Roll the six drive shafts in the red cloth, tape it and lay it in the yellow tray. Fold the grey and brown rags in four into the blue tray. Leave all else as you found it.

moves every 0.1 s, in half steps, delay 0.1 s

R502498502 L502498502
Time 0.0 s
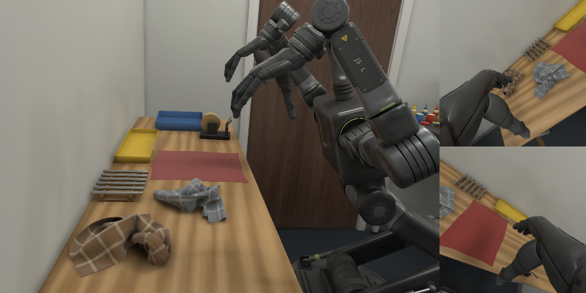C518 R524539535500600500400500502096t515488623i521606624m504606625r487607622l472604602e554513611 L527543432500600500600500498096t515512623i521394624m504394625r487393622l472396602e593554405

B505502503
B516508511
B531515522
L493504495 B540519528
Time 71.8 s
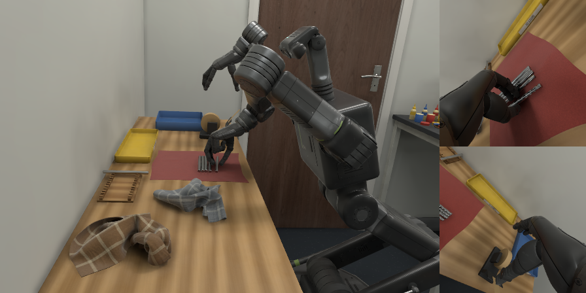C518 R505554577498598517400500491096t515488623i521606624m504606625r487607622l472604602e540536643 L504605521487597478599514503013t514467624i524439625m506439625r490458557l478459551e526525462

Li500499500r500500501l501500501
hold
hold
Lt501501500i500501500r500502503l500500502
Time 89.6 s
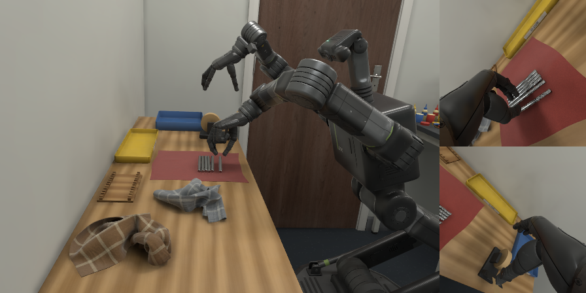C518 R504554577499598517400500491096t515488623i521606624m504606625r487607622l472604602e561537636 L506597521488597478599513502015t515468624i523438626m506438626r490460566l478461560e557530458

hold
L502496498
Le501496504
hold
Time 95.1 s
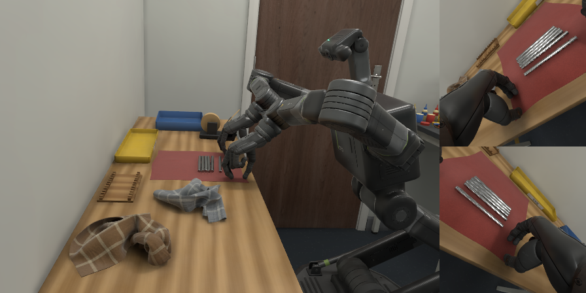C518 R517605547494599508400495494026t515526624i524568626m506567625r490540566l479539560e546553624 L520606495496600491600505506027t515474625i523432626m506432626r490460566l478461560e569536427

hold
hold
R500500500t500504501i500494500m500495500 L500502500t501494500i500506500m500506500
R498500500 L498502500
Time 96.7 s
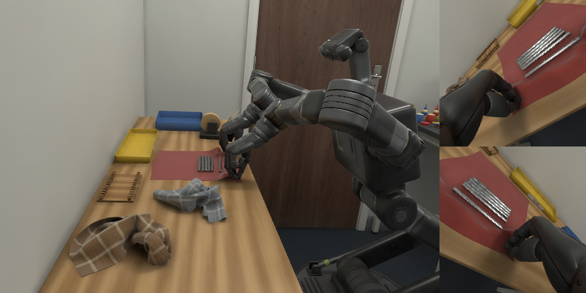C518 R515606547494599508400494494000t514541626i525548625m506550626r490540566l479539560e546554624 L518606495496600491600505506000t514462626i524452625m507452626r490460566l478461560e568536427

Rt502519493i497492497m499490495r500501498l500500498 Lt501488496i499502499m499505497l501500499
Rt504531487i494486494m498485491r500500497l501500497 Lt503476490i497508497m498511494r500499498l501499498
Rt505539480i493482491m498481488r500500497 Lt505462482i494516493m497517490r500500497l501500497
Ri493485492r500500497l501501497 Lt505461481i494517492m497518489r500500497l501500497
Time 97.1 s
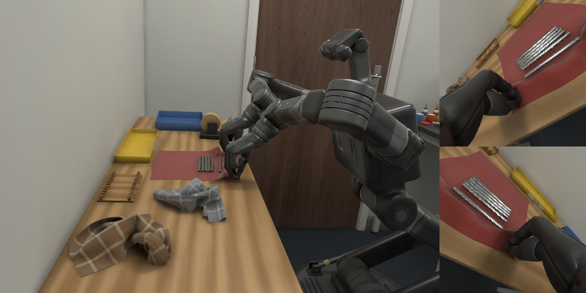C518 R515606547494599508400494494000t515545625i525545624m506549626r490540564l479539558e546554624 L518606495496600491600505506000t515458625i524452625m508452626r490460565l479461559e568536427

Rm497481488r500500497 Lt504462481r500500497l501500497
Ri493485492r500500497l500500498 Lm497517489r500500497
Rr500500497l500500498 Lr500500497l500500498
Rl500500498 Lr500500497l500500498
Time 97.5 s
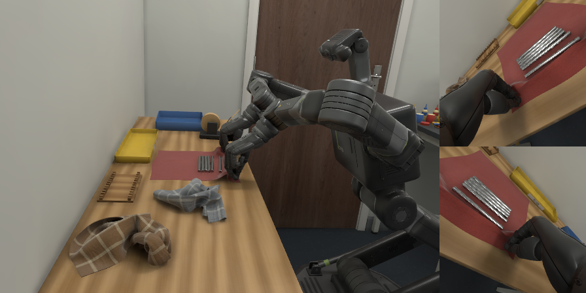C518 R514606547494599508400494494000t515548624i524547624m506549626r490540561l479540555e546554624 L518606495496600491600505506000t515456625i523453624m506453626r490460561l479461555e568536427

Rr500501497l500501498 Ll500500498
Rl500501498 Lr500499497l500499498
Rr500501498 Ll500499498
Rr500501498l500501499
Rl500501499 Lr500499499l500499499
Rr500501499 Ll500499499
Rr499502499 Lr500499499l500499499
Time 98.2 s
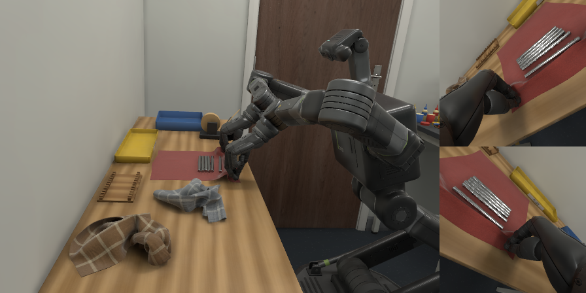C518 R515606547494599508400494494000t515548624i524546624m506549626r490542556l478542551e546554624 L518606495496600491600505506000t515456625i523453625m506453626r490459557l478459551e568536427

Lr499499499
Lr499499499
Lr500498499
hold
Lr500499500
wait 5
Rt504531483i494486493m498483489 Lt505466483i495514494m498515490
R504498501t502514493i498497498m499496496r500499502l500499501 L504502499t503483492i499503498m500502497r500501502l501501503
R508498501t501490500i500513501m500512499r500498506l501499504 L506502499t501508499i500486501m500487499r500502506l501502507
R508498501t500477500i500522501m500517500r500498509l501498508 L508502499t501516500i501481502m501481500l500502505
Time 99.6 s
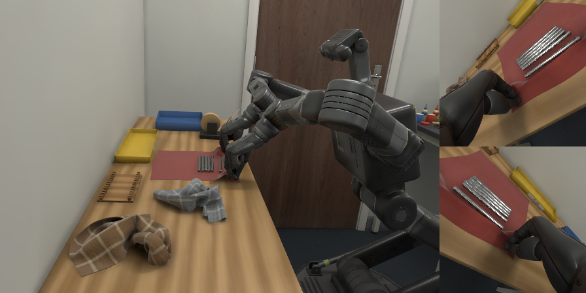C518 R515606547494599508400494494000t515548624i524548625m506551626r490542557l478541552e546554624 L519606495496600491600505506000t515456625i524452625m506450626r490457557l478459552e568536427

R508498501i499521500m501513500r500498507l501498507 L508502499t500518500i500481500m500485500r500501504l500501503
R506498499t500483501i499518499m500511500r500499505 L508500499t500518501i499481500m500488501r500500502l500500502
R506500499t500489501i499506500m500506500 L508502499t499514500i498486499r500500502
R506500499t500492501i500500501 L508502501t500512501i499495500m500497500r500500502
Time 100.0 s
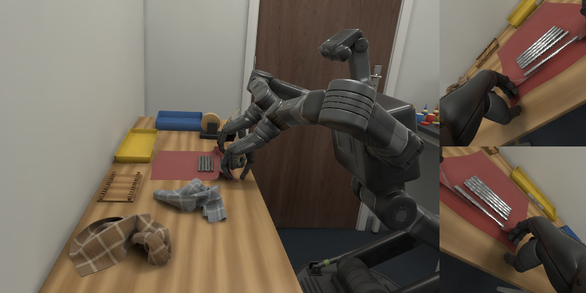C518 R516606547494599508400494494026t515528624i523571625m506567625r490540565l479539559e546554624 L520606495496600491600505506025t515471624i524430625m507432626r490459562l478461557e569536427

Rt500492501i500497501 Lt500510500i501502500r500500502l501500502
R504500501 Li501505501r500500502
Lt500507501
Li500502500r500501501
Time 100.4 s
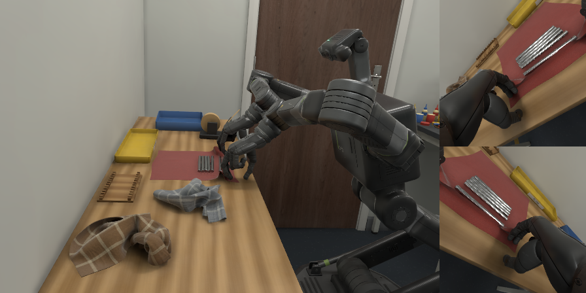C518 R516606547494599508400494494031t515524624i523570626m506569625r490540566l479539559e546553624 L520606495496600491600505506033t515478623i524430625m507431625r490459565l479461559e569536427

Lt501504502r500501501
L504502499
Lt501503501
Rt501497501 Lt501503501
Lt501503501
R502500500498500500500 L502500498502500498500t501502501
R500498500494500497500t501498500 L500498498507500497500
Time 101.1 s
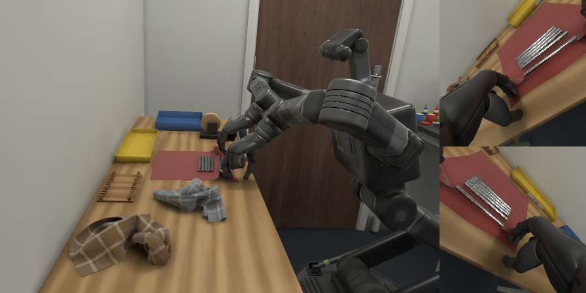C518 R517606547494599508400495494031t515523625i523569626m506569625r490540566l479539559e546553624 L520606495496600491600505506031t515477625i524431625m507431625r490460566l479461560e569536427

R498494502493500495500 L498496498509500498500t501502500
R498492502491500494500t501499500 L498492498509500496500
R500490502491500494500t500502500 L500490498509500496500t500499499
R500492500492500497500 L500492498509500498500t499497499
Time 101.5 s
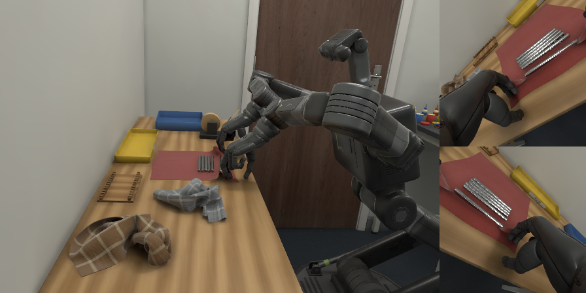C518 R516605547498600503400498494033t516521625i523569626m506569625r490540566l479539559e547554627 L520605495499600497600501506033t516479625i524431625m507431625r490460566l479461560e570537425

R500496500496502497500t499503500
R500498500
Lt500499500
L502498500
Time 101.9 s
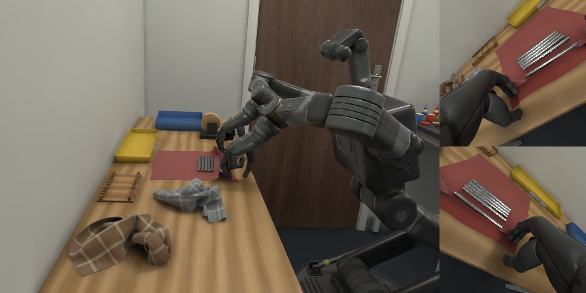C518 R516604547500600500400500495030t515524625i523569626m506569625r490540566l479539559e548555628 L520604495500600500600500506030t515476624i524431625m507431625r490460566l479461560e571538423

L502498500500500498500
R502502500498498498500 L502500500
R504506501499498496500 L504504501499500496500
R508508501499500496500 L508508501499500496500
R512506500501500496500 L512506502499500496500
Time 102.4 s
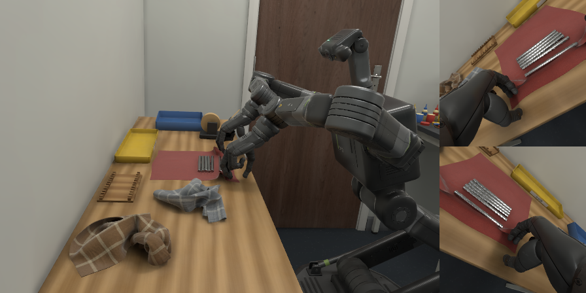C518 R516605547501600500400501494030t515525625i523569626m506569625r490540566l479539559e548555628 L520605495502600500600498506030t515476624i524431625m507431625r490460566l479461560e571538423

R518502501 L518502501
R524500502 L522500500
R526500503 L524500500
R526500503 L524500502e504494499
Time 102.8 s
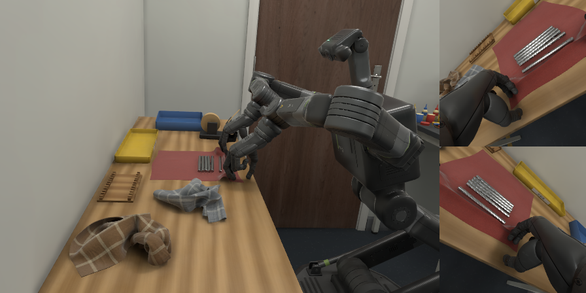C518 R519606548503600500400503494030t515525625i523569626m506569625r490540566l479539559e548555629 L523606495503600500600497506030t515476624i524431625m507431625r490460566l479461560e571538423

R522500502 L522498502e504494499
R518496503i501500500m501500500 L518496501500500498500e504494499
R510492502 L510492500m499500500
R504488501 L504488501
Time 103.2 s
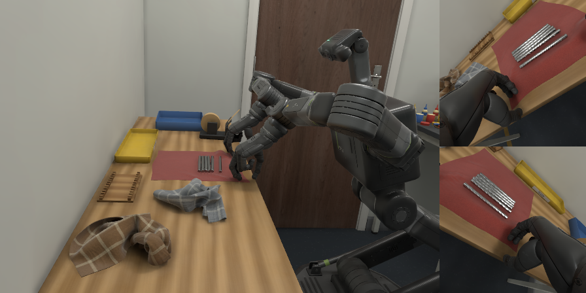C518 R524606548503600500400503494030t515525625i524569626m506569625r490540566l479539559e549555629 L527606495504600500600496506030t515476624i524431625m507431625r490460566l479461560e572537422

L500490500
Ri499500500m499500500 L500494500
Lm501500500
hold
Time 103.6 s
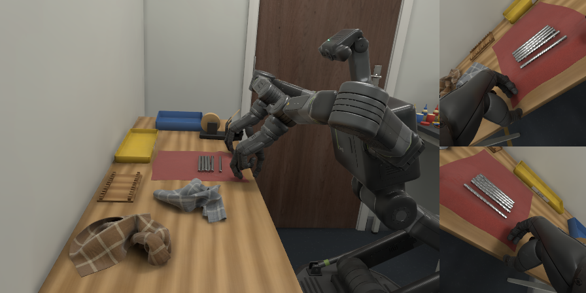C518 R524604548503600500400503494030t515524625i524569626m506569625r490540566l479539559e549554629 L527604495504600500600496506030t515476624i524431625m506431625r490460566l479461560e573536422

R500498500 L500498500
R494496499500500502500 L494498499500500502500
R486498499499500504500 L486498499499500504500
R476498498499500504500 L478498498499500506500
R472498499499500506500 L472498497501500506500
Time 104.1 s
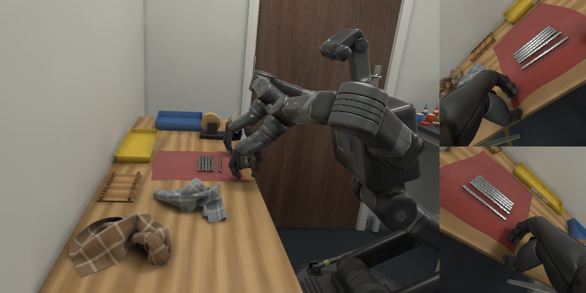C518 R522604548502600500400502494030t515524625i523569626m506569625r490540566l479539559e549554629 L526604495503600500600497506030t515476624i524431625m507431625r490460566l479461560e572537423

R474496497499500506500 L474496497501500506500
R482498499 L482496499
R490496498 L490496500
R498498500500500502500 L498498502500500502500
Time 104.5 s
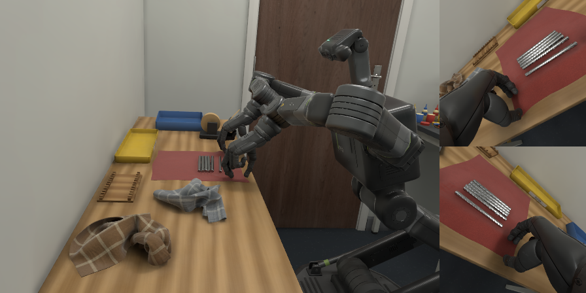C518 R517604548499600499400499494030t515524625i523569626m506569625r490540566l479539559e548555629 L520604495499600500600501506030t515476624i524431625m507431625r490460566l479461560e571538423

hold
hold
R502500500 L502502498
R502504500 L502506498
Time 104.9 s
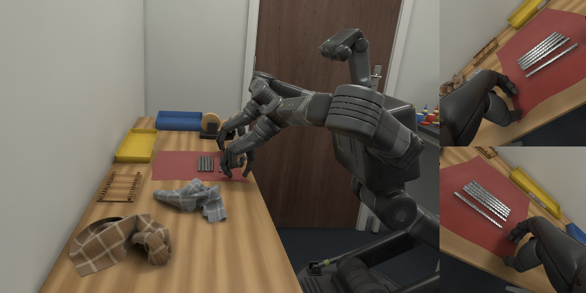C518 R516604548498600499400498494030t515524625i523569626m506569625r490540566l479539559e548555629 L520604495499600500600501506030t515476624i524431625m507431625r490460566l479461560e571538423

R502508500502500500500 L504508501
R500508500 L504510501500502500500
R502508500 L502508500
R502506500 L502506498
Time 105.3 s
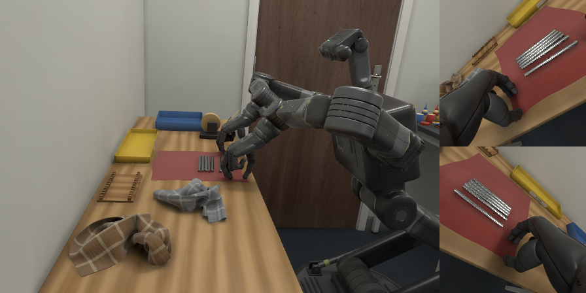C518 R516606548498600500400498494030t515524625i523569626m506569625r490540566l479539559e548556629 L520606495499600500600501506030t515476624i524431625m507431625r490460566l479461560e571539423

L502506498
hold
Rt501499500
hold
Rt501503500i500497500m500497500 Lt500499501i500502500m500503500
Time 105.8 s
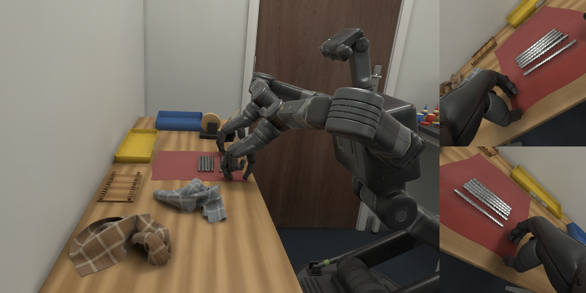C518 R516606548498600500400498494030t515525624i523569626m506569625r490540566l479539559e548556629 L520606495499600500600501505029t515475624i524431625m507431625r490460566l479461560e571539423

R500506500t500505500i500494500m500495500 L500506500t500496500i500504500m500505500
R498506500m500495500 L498506500i500504500
R496506501t500506500i500494500m500495500 L496506499t500495500i500504500m500505500
R494506501t501506500m500496500 L494506497i500504500
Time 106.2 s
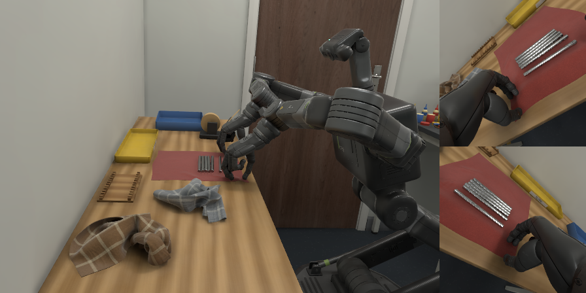C518 R516606548498600500400498494023t514526625i523564626m506565625r490540566l479539559e548556629 L520606495499600500600501505024t515474624i524435625m507435625r490460566l479461560e570539423

R494506501t501503500i500499500m500499500 L494506499t500495500
R496506501t502515496i499493498m500493498r500500499l500500499 Lt500494500
Rt503526491i498488496m500489495r500500497l501500497 L498508500t501487497i499505499m499506498r500500499l500500499e497500504
R500506500t503523492i499489496e500496498 L498508498t503476491i498511496m499512495r500500497l500500497e502496502
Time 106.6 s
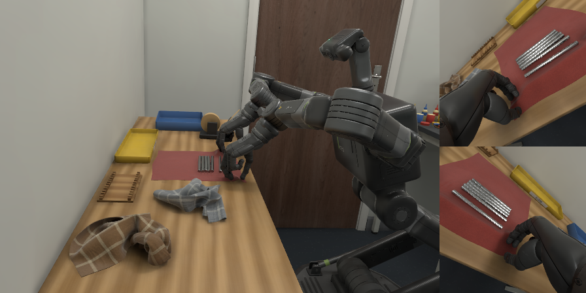C518 R515606548498600500400499494010t515534623i523558625m506559625r490540566l479539559e548557628 L519606495499600500600501505019t514472625i524438625m507438625r490460566l479461560e570540423

Rt501509497i500495498m500496498r500500497 Lt504473490i498512496m499513495e500498502
Rt500502500i500498500m500498500r500500497l501500497 Lt502486495i499506498m500507497r500500497
Rt499499501i500500501m500500501 Lt501495499i500503500m500502500r500500497l501499498
Rt499498501r500500497 Lt500498500i500502500m500501500l501499498
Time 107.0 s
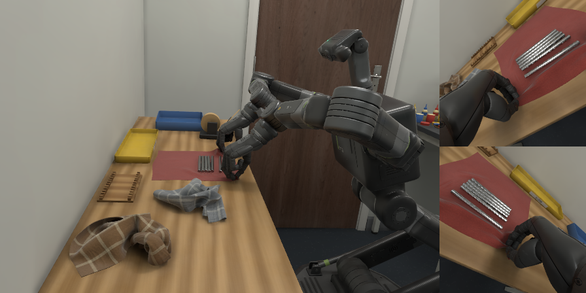C518 R514606548498600500400498494000t517541622i523555624m506556623r490540562l479539555e548556628 L518607495498600500600502505000t516457621i523444623m506447622r490460563l479461557e570539423

R502502500t499501500i500499500m500499500r500501498l500501498 Lt500496499i500504500m500502500r500500497l501499498
Rt500512496i499494498m500494498l500501499 Lt501485494i499509497m500508497r500500497l500500498
Rt502523489i498488495m499489494 L502502498t503476488i498513495m499512494l500500498
R502502500t503526487i497486494m499487493r500501498l500501499 Lt503475487i497514494m499512493r500499498l500500498
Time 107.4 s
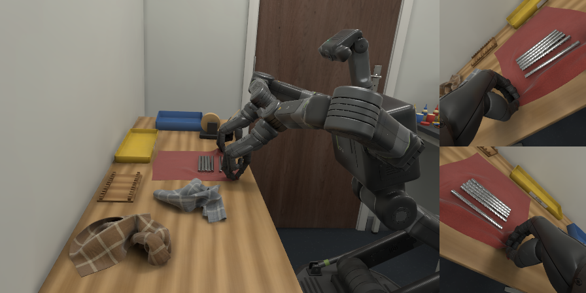C518 R514606548498600500400498494000t517541622i523554624m506555624r490540559l479540553e548556628 L518606495498600500600502505000t516458622i523445624m506448623r490460559l479460554e571539423

Rt502526487m499487494 Lm499511494r500499498l500499498
Rr500501498l500501498 L502502500t503475487m500510495
R500502500t503525487i498484494r500501498 Li498515494r499499499
Rt503525487i498482493m500495498l500501499 L500502498r499499499l500499499
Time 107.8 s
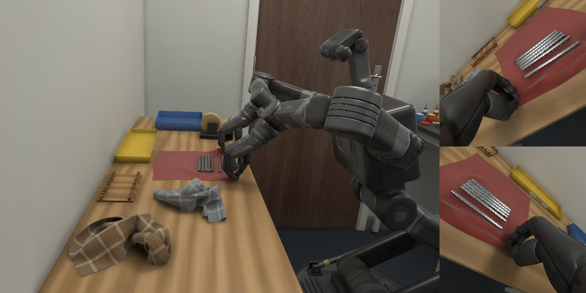C518 R514606548498600500400498494000t516544622i522555625m505545620r490541557l479541552e548556628 L518606495498600500600502505000t516457621i522445624m503452622r490459557l478459552e571539423

R500502500r500501499 Lt503475487i498516494
Rt504527486i498482492r499501499 Lr500499499
R502502500i499481492m499495498 Lt502474487r500499499
Lt502474486m501507496
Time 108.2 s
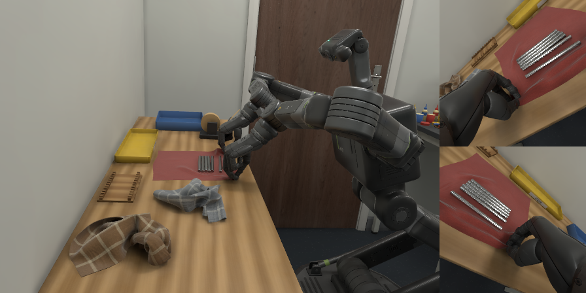C518 R514606547498600500400498494000t517543622i522554625m506544620r490542556l478542551e548556628 L518606494498600500600502505000t517457622i525446625m504454621r490458556l478458551e571539423

Rt502528485m498494497 Li495516493
Lt502473486r500499500
Ri495481492m498494496 Li495517493m498509495
hold
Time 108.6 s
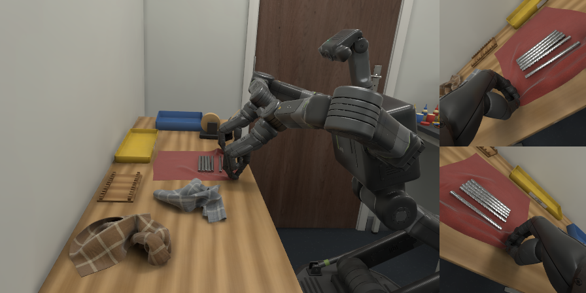C518 R514606548498600500400498494000t517544622i524553625m506544621r489543556l478542551e548556628 L518606495498600500600502505000t518457622i523445625m507454622r490457556l478458551e571539423

Rt502528485m498493496 Li498519492
Lt502472485
Rt503529484 L502504498
hold
hold
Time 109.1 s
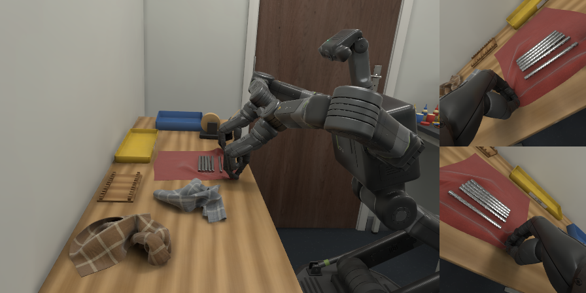C518 R514606548498600500400498494000t517544622i524553626m506543620r489543556l478542551e548556628 L518606495498600500600502505000t518457622i518445625m505456621r490457556l478458551e571539423

R502500500 L502500498
R500498500 L500498498
R500492500i494481491 L498492498
R498484500t503528485 L498484498
R496480499501500496500 L496480497501500496500
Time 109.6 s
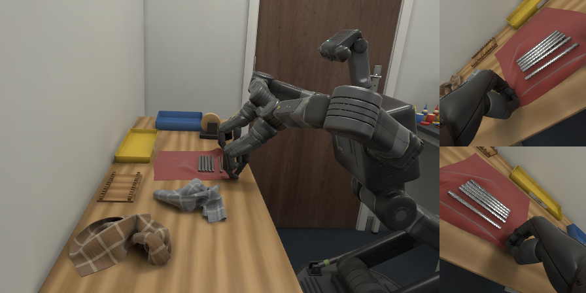C518 R513605548498600500400498494000t517546622i526552626m506543620r489543556l478542551e548555628 L517605494499600500600501505000t518457622i518445625m505457620r490457556l478458551e571539423

R494480499501500492500 L496480499499500492500
R492482499500500488500 L492482499500500488500
R492484501501500486500 L492484499500500488500
R494486501500500488500 L494486499502500488500
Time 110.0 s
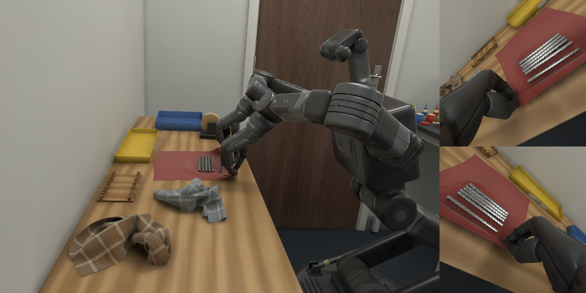C518 R512602547505600500400505494000t517551621i527552626m505541619r489543556l478542551e548554627 L516602494505600500600495505000t518456622i517445625m505458620r490457556l478458551e571537424

R496488499499500492500 L496488499502500490500
hold
hold
Ri492483492
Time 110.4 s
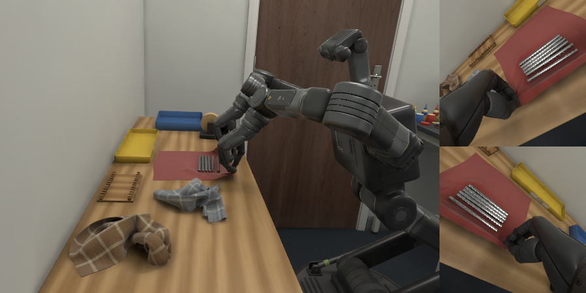C518 R511600547510599500401510494000t517551621i527552626m505541619r489543556l478542551e548553627 L515600494511599501599489505000t518456622i517445625m505458620r490457556l478458551e571537424

hold
hold
Rt503522487i492482492
hold
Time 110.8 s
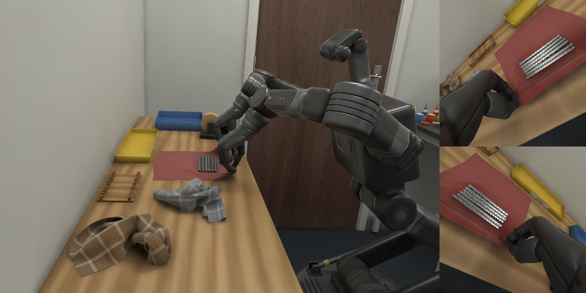C518 R511600547510600500401510494000t517551620i527552626m505541619r489543556l478542551e548553627 L515600494511599501599489505000t518456622i517445625m505458620r490457556l478458551e571537424

R500496502500500498500 L498496500498500498500
R496494501501500496500 L496494499
R488490500501502494500 L490492498499500494500
R482488499502502490500 L484490497500500490500
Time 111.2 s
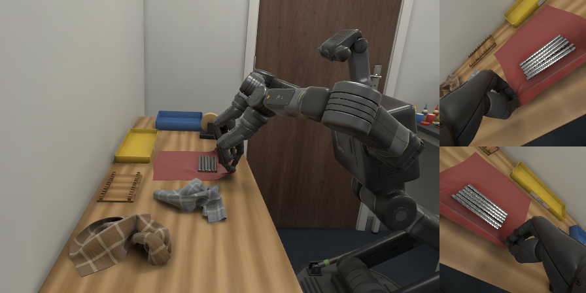C518 R510599547512599501401512494000t517551620i527552626m505541619r489543556l478542551e547553626 L515600494512599500599488505000t518456622i517445625m505458620r490457556l478458551e570537425

R478486498500500488500 L478488498500500488500
R476486498500500488500 L478488498500500488500
R476490500501500486500 L476492498501500486500
R476494500501500486500 L476494498501500486500e482502523
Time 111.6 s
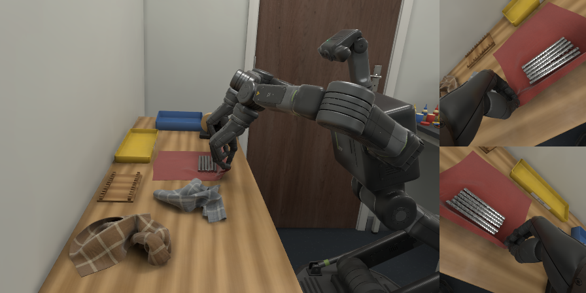C518 R506597547520598501402520494000t517551620i527552626m505541619r489543556l478542551e546552623 L510598494521598501598479505000t518456622i517445625m505458620r490457556l478458551e568537427

R474498499501500486500 L474498499501500486500e482504521
R472500499501500486500 L474500499501500486500e480508523
R472500499501500486500 L474502497501500486500
R472504499501500486500 L474504497501500486500
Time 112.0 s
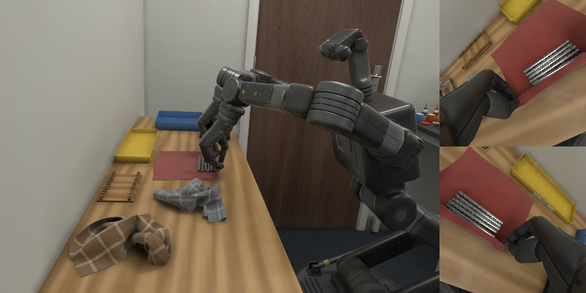C518 R500597547531595502405531495000t517551620i527552626m505541619r489543556l478542551e544552619 L505598493532595502595468505000t518456622i517445625m505458620r490457556l478458551e564538432

R474504499500500488500 L474504497500500488500
R476510500500500488500 L478508498500500488500
R478512500502500488500 L480510498500500488500
R478514498502500488500 L480512498500500488500
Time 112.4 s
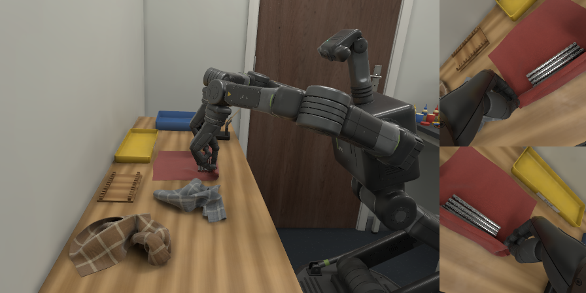C518 R495599546540591502409541495000t517551620i527552626m505541619r489543556l478542551e541554614 L500599493541591502591459505000t518456622i517445625m505458620r490457556l478458551e560541436

R480514498500500488500 L478512498500500488500
R482514501500500490500 L482512499502500488500
R486510501501500492500 L486508499501500492500
R492506501501500494500 L492506501501500496500
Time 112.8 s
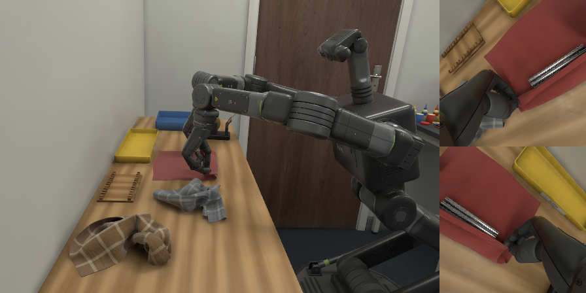C518 R490602546548588503413548495000t517551620i527551626m505541619r489543556l478542551e539556608 L496602493549587503587451504000t518456622i517444625m505458620r490457556l478458551e556545441

R496502499 L498502500498500498500
hold
R502498500 L502498500500500500500
hold
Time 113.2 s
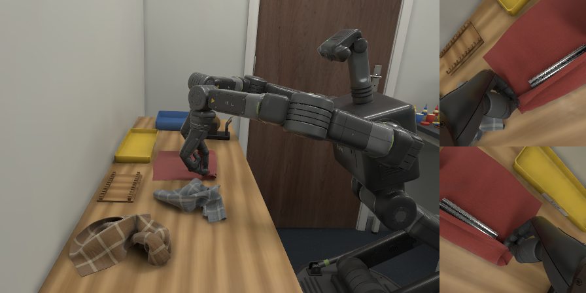C518 R489603546550587503414550495000t517551620i527551626m505541619r489543556l478542551e538557606 L495603493550586503586450505000t518456622i517444625m505458620r490457556l478458551e554546443

hold
R498498500 L500498498
R494498501 L496500499
R490500500 L494500499
